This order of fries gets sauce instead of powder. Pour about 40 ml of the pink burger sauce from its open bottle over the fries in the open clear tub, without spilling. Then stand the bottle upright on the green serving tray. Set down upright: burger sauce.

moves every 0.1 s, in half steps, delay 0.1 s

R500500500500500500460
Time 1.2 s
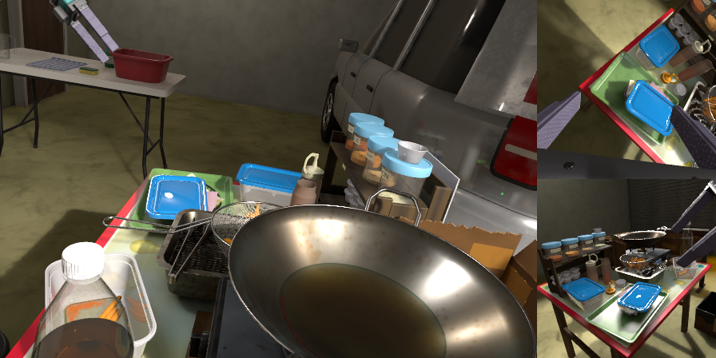C522 R392549550568573506547462420128e335506525

R505506505500500500460
R511514513502502500460
R528526521504506501500
R543536529505508503500
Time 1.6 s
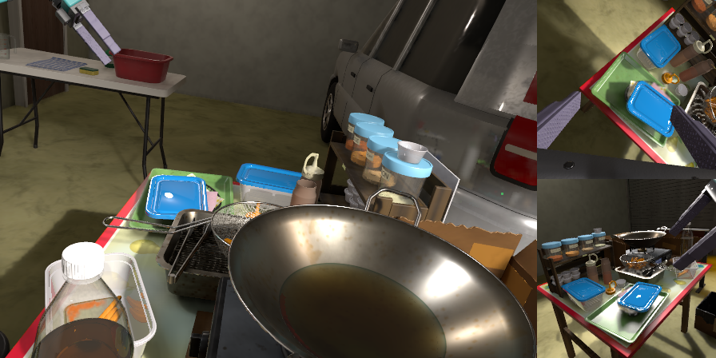C522 R394551552568573505546463419119e336507526

R561546527505510503472
R580552517507510504500
R592552503507510504500
R597546490508512502500
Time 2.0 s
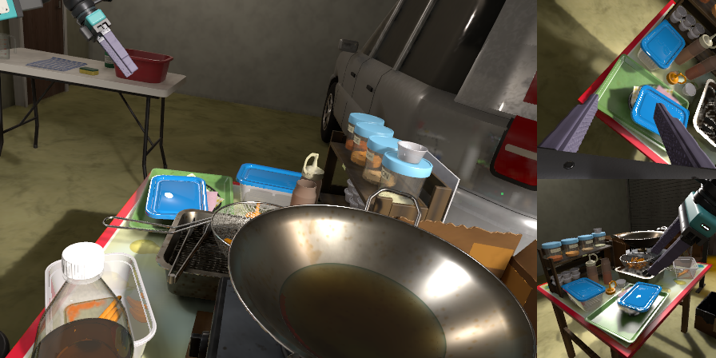C522 R408561557566575504541468415080e348513533

R597540480508512502500
R596536469508510502500
R596532461508508502500
R594530459506508501500
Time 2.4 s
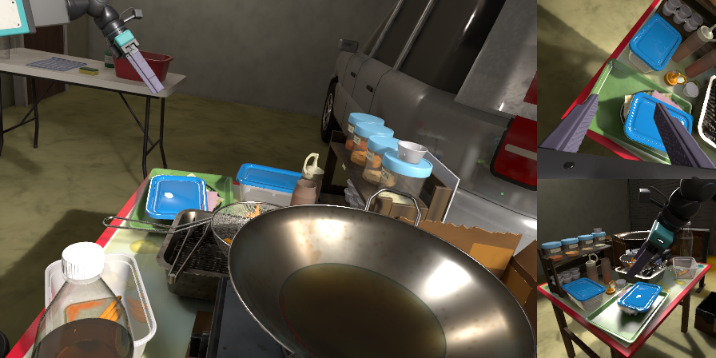C522 R432571551565576502534474410080e371521530

R593528454505510503500
R594526452505510503500
R592522448506508501500
R591522447506508501500
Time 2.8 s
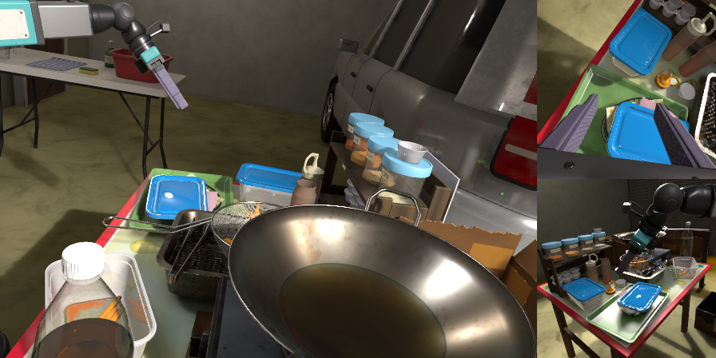C522 R450576542563578501529478407080e385524525

R589522445506508501500
R590520443504508501500
R590518441506508501500
R588518441506508501500
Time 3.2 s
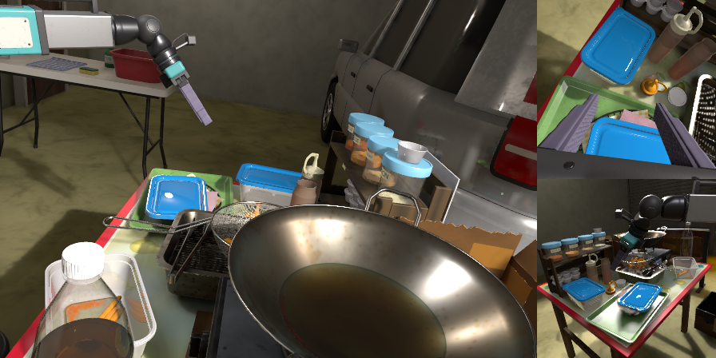C522 R469580530562578501523482404080e403528516

R588518439506510501500
R587518438504510501500
R587518438504508501500
R587518438506508501500
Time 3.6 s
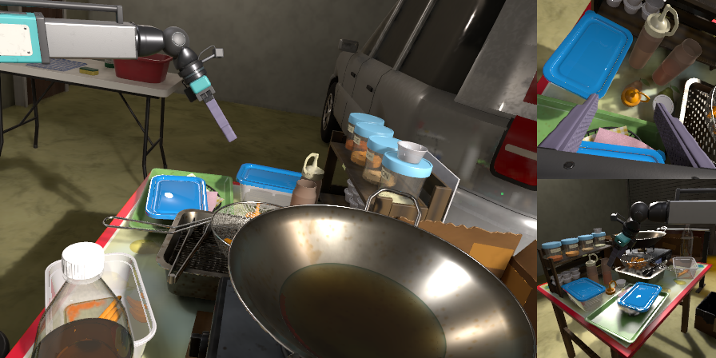C522 R488584517561579500517486402080e421530506

R587518438505510503500
R585520438505512503500
R585522438508512502500
R585524438508512502500
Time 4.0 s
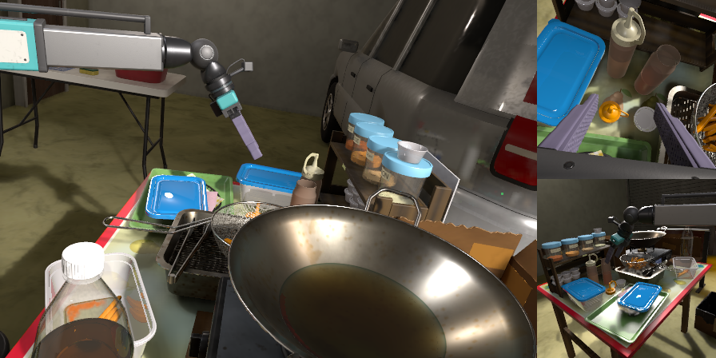C522 R507589504559581499510491401080e440533496

R579524445508512502500
R568526455507512504500
R551526467507512504500
R531522481506510501500
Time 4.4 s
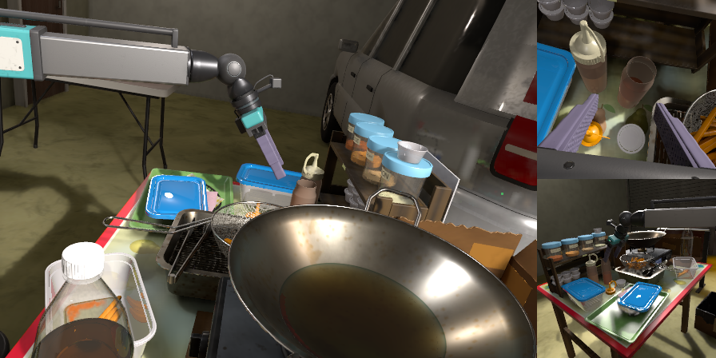C522 R524595492556583499500498400080e461538485

R514514493504506501500
R504504499502504500500
hold
hold
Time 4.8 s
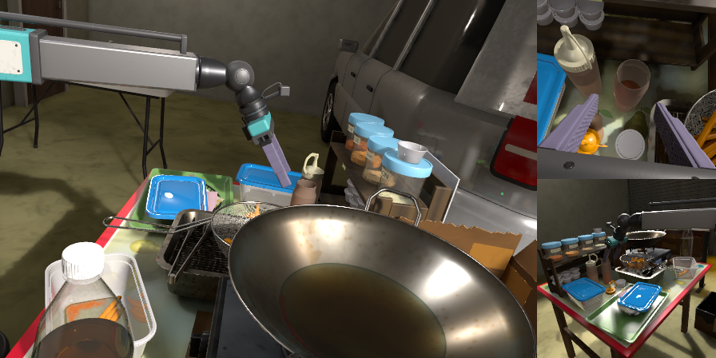C522 R526597491556583498497500400080e463539485

R506508499
R515522497
R528540494
R537554492
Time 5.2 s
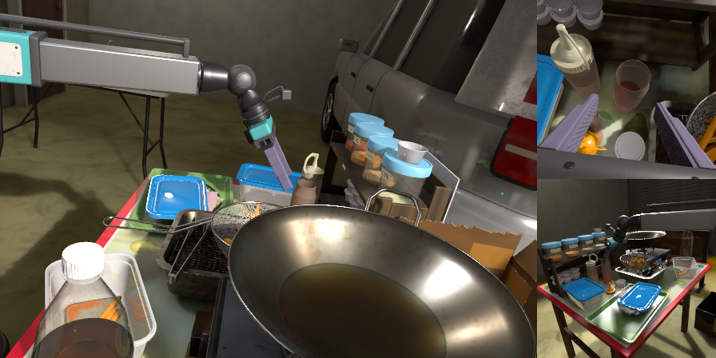C522 R529601491556583498497500400080e466543485

R547570491
R553576492
R548570495
R537556499
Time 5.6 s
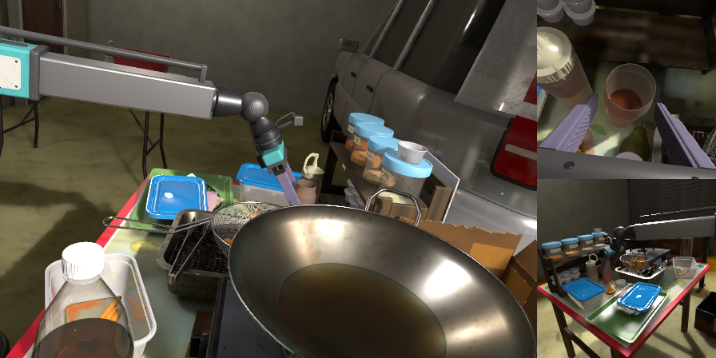C522 R539616489556583498497500400080e476556484

R525540500
R516526500
R508512500
hold
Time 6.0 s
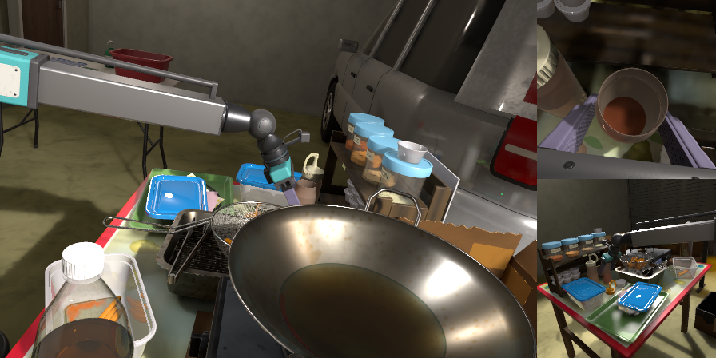C522 R543623489556583498497500400080e480562484

hold
R500498500500500500460
R500500500500500500460
R500500500500500500460
hold
R500500500500500500460
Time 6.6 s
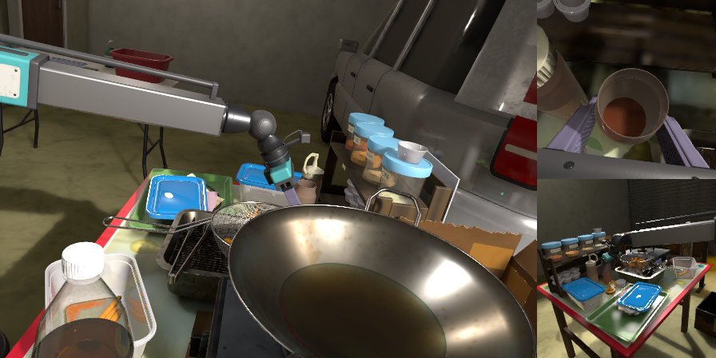C522 R543623489556583498497500400061e480562484

R500500500500500500490
R500500500500500500490
R500500500500500500490
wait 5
R500486498
R499470496
R500446490
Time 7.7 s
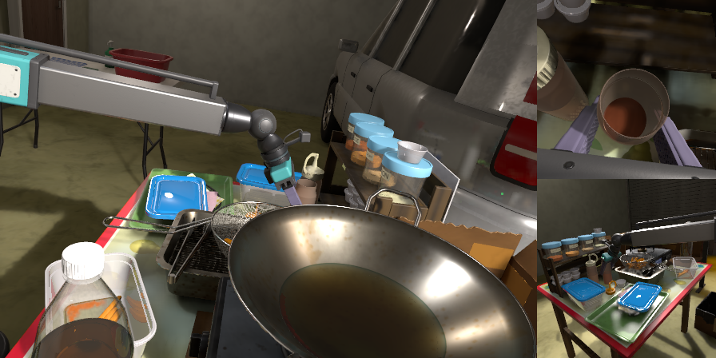C522 R543621489556583498497500400060e480561484

R504426482500502500500
R511412470500504500500
R514406456500504498500
R518404449499504498500
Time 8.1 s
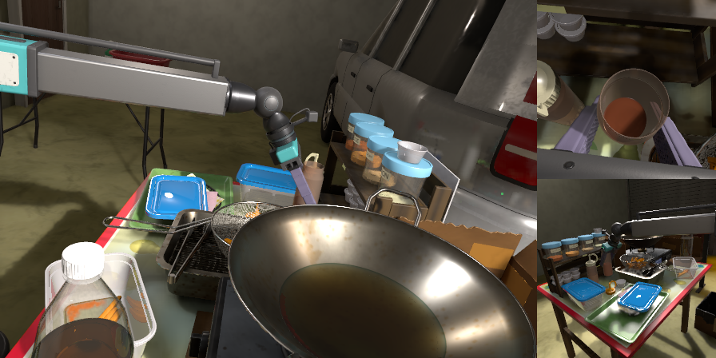C522 R545603482556583497495500400060e482545478

R519406445498506500500
R521410439500508500500
R518414434502510500500
R514416431502510500500
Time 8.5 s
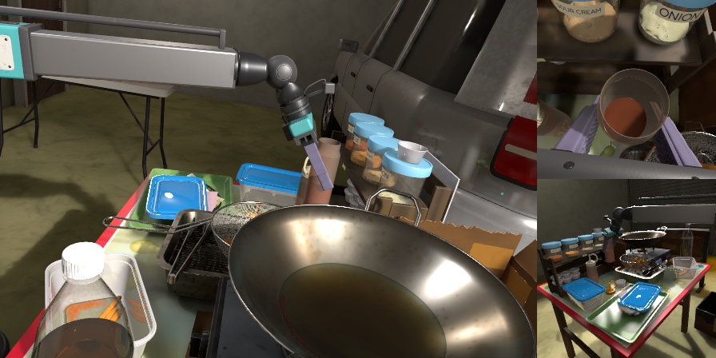C522 R549584470555583494489500401060e486527469

R513418429500510500500
R505420425501514502500
R494424421503516505500
R471436423506520508500
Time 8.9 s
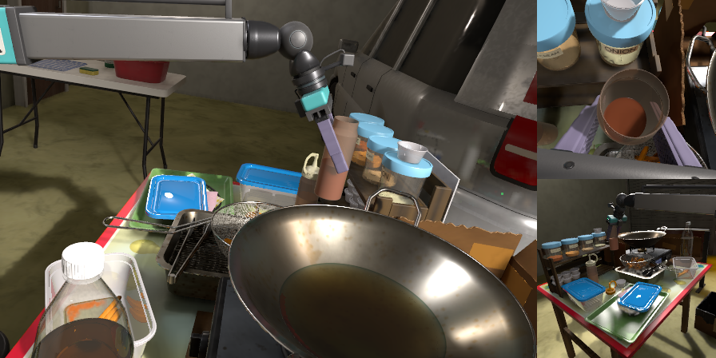C522 R551569456553584491481501402060e488516460

R448448426508524508500
R422472440512526511500
R403494457514526511500
R395514473516524512500
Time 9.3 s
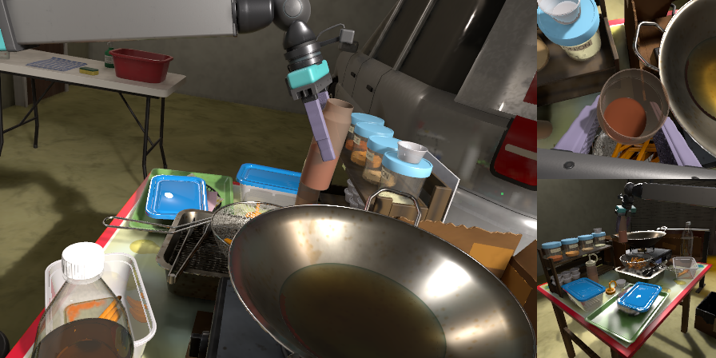C522 R538561442545588489464507407060e483504448

R393526483518524512500
R394534487520524513500
R395536492520522513500
R397538494520522513500
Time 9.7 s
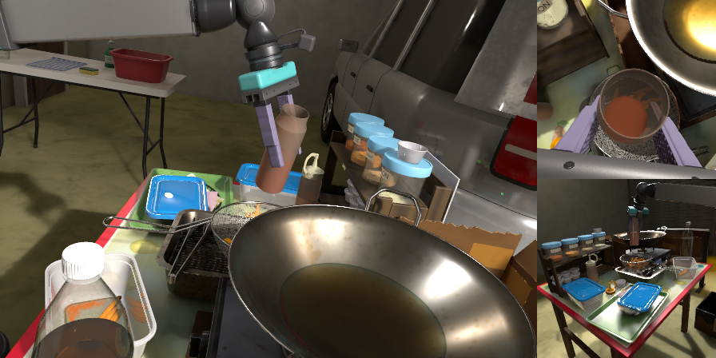C522 R512568438535593495446516417060e463507440

R397542492522522511500
R399544491524522512500
R404542490526522510500
R413540484526524510500
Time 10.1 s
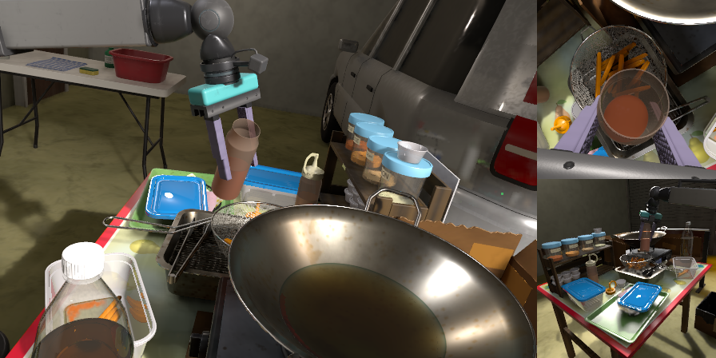C522 R491577436528596507432525431060e447514431

R421536479527524508500
R430532473527522506500
R439528471529522507500
R448526467530522505500
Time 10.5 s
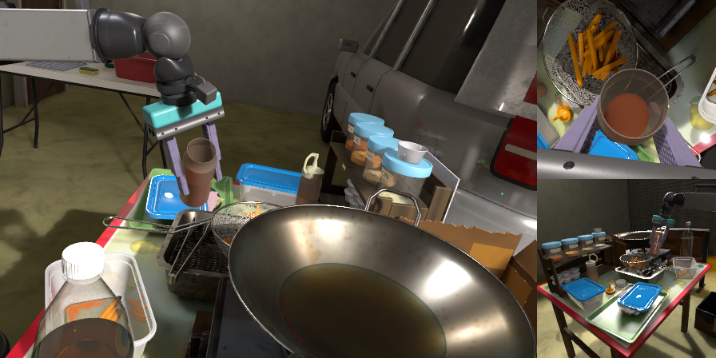C522 R476585430526594522420533450060e433522418

R453524464530522503500
R457524463530520503500
R462524462530520503500
R468526464529522501500
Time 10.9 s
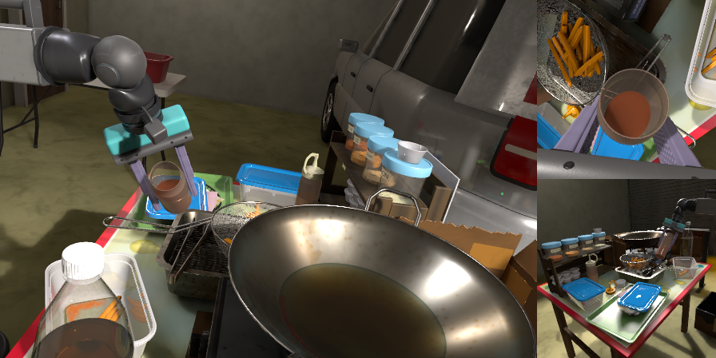C522 R467589424528589536414540469060e425528406

R468528464529522499500
R469530466530522497500
R469532466528522496500
R472532471526520496500
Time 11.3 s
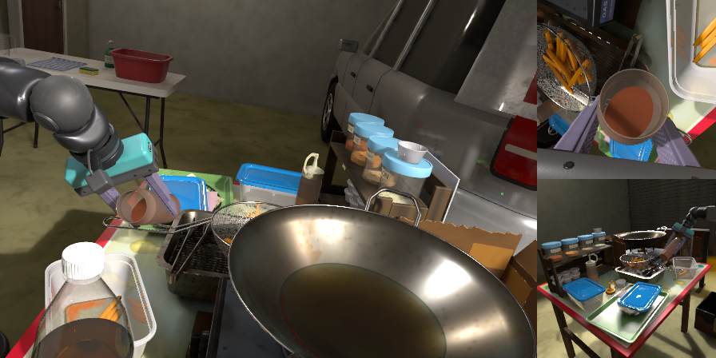C522 R460597415538577551411546496060e410543389

R474530478522516495500
R481524483515512495500
R486516490511508498500
R493508496
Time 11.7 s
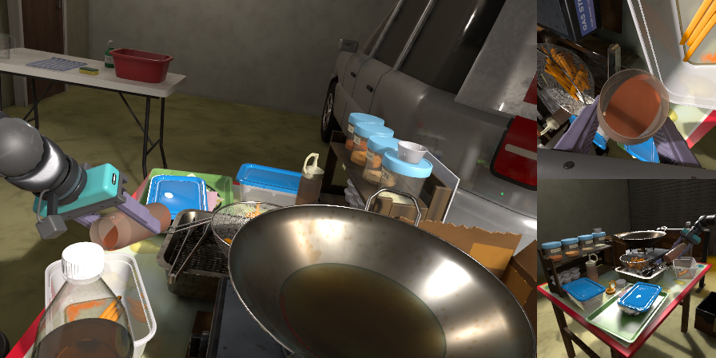C522 R456602411545570556413548510060e402551383

R498502500502502500500
R500498500
hold
R500498500502500499500
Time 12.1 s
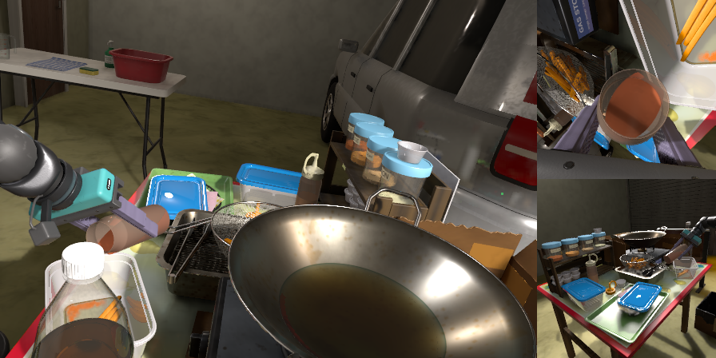C522 R455603411546569556413548512060e401552383

R501498504512500495500
R502498509522500493500
R504498511527500492500
R503496513524500493500
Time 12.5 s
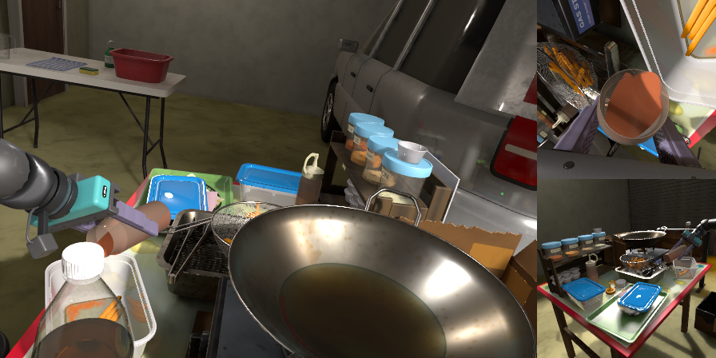C522 R456603412548561563415549518060e400556380

R504496511514500495500
R503498507
hold
hold
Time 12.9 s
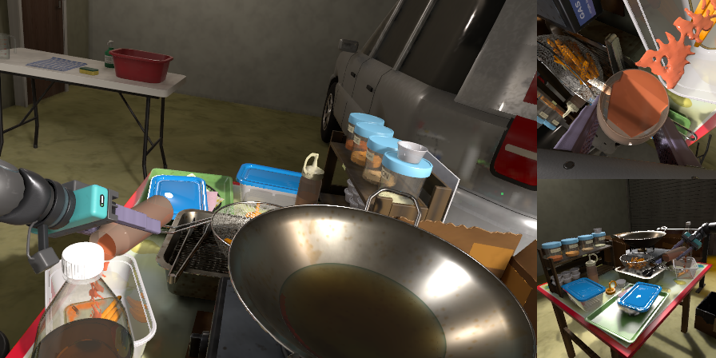C522 R456603414550554568416550522060e400561378

hold
hold
hold
hold
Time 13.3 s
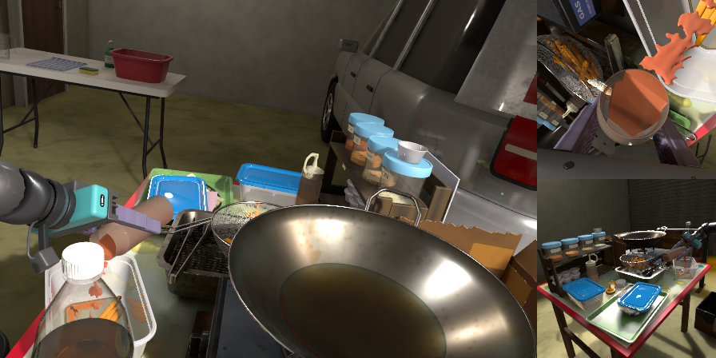C522 R456603414550554568416550522060e400561378

hold
hold
hold
hold
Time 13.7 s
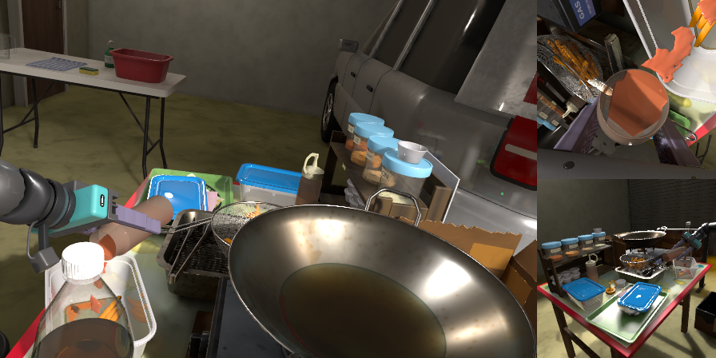C522 R456603414550554568416550522060e400561378

hold
hold
R498500500491500504500
R499500498480500508500
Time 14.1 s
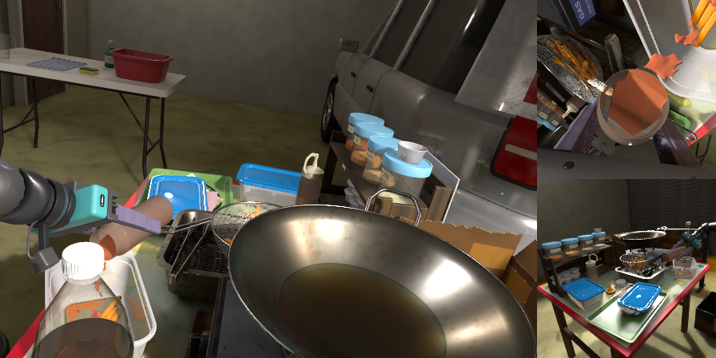C522 R456603414550555567416550521060e400561378

R499500496471500508500
R497498493469500509500
R497494493469500509500
R497490493469500509500
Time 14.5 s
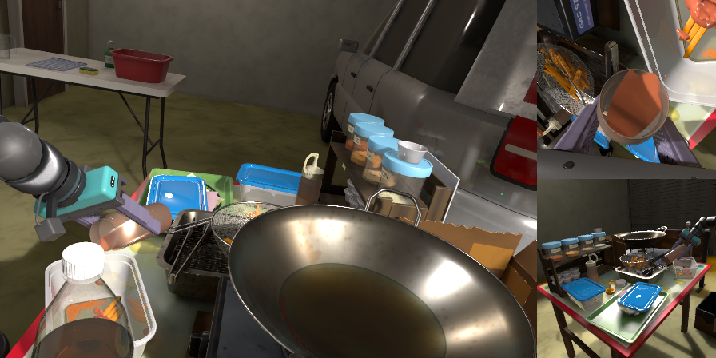C522 R456603413545571554413548511060e401552385

R497488493469500509500
R497486493469500509500
R497486493469500509500
R498486491469500509500
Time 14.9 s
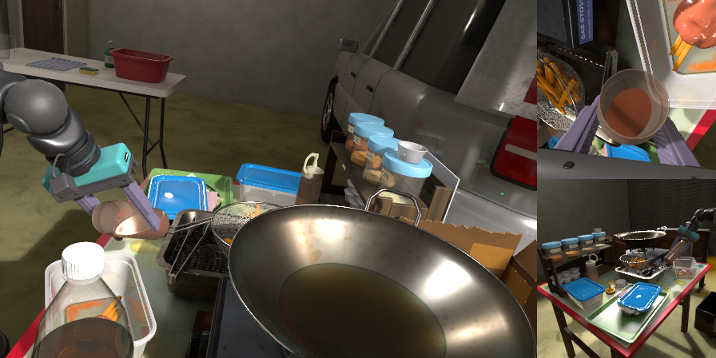C522 R455600412539586532409542498060e404540397

R498486491469500509500
R498488491471500510500
R499490494476500507500
R499492496483500504500
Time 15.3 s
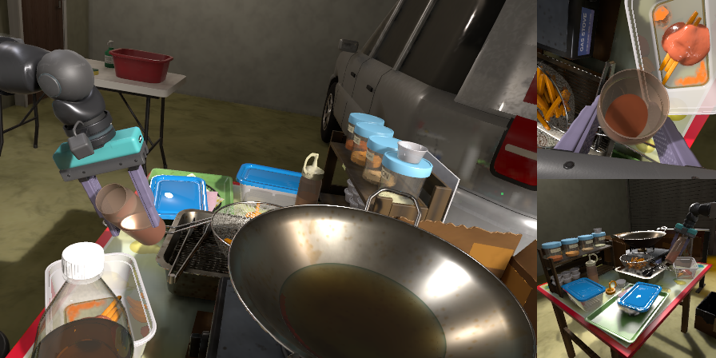C522 R455598410533594512407534490060e407534407

R499494498491500502500
hold
hold
hold
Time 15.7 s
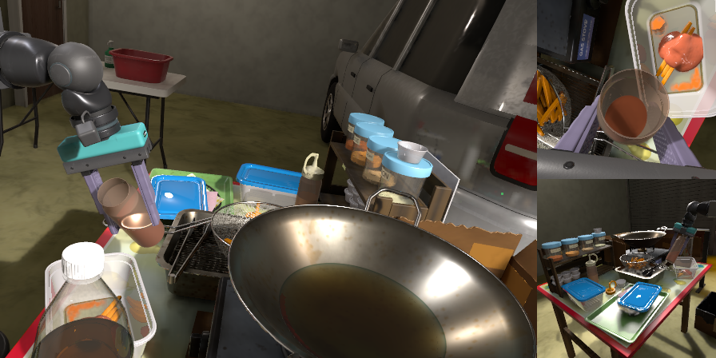C522 R455597409532594508406533489060e408533409

R500490508498496501500
R502480519496492501500
R502466535491486502500
R503460548487480503500
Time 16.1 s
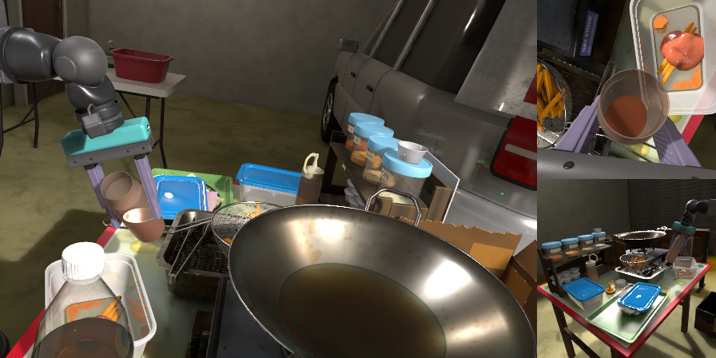C522 R455593413531595507407531482060e409530413

R505460565483474502500
R506462578481470502500
R506470588481470502500
R508478594482470500500
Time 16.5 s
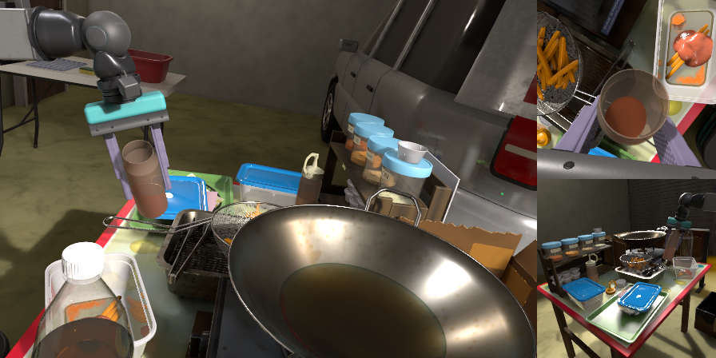C522 R456586427529596500411526462060e411524425

R509490601482470498500
R509496603482470498500
R508502605484472498500
R508504605486474497500
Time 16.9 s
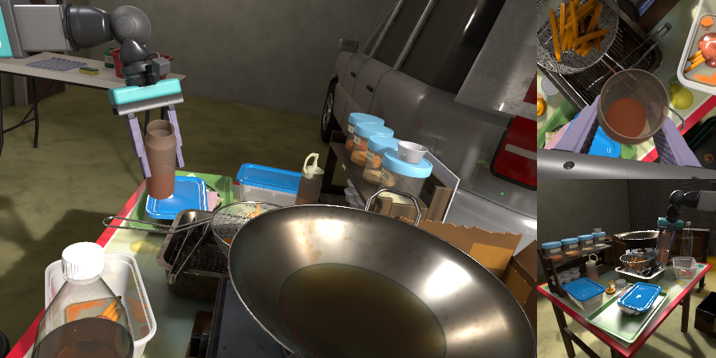C522 R458585448530595492422520440060e412522447

R506508606486476497500
R506510606489476495500
R506510606491478496500
R504510606491478496500
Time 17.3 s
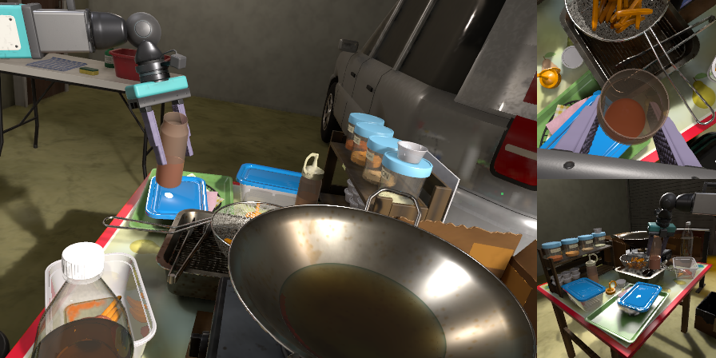C522 R459587471535593488435515425060e411525469

R504512606491478496500
R503512608493480496500
R505512608493480496500
R506512606493480494500
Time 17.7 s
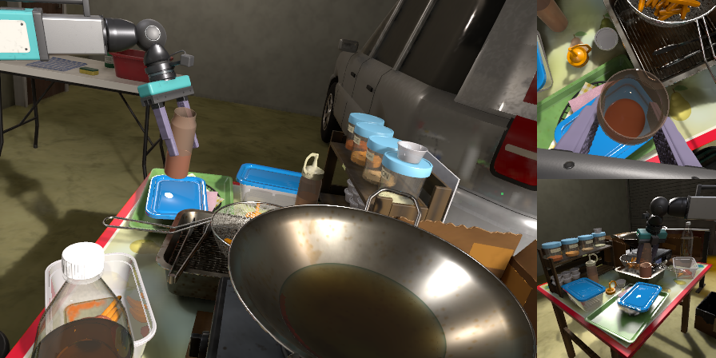C522 R460590494539591487448511415060e410528489

R504514606495480495500
R504514606495478495500
R505514608495478497500
R507516609495476495500
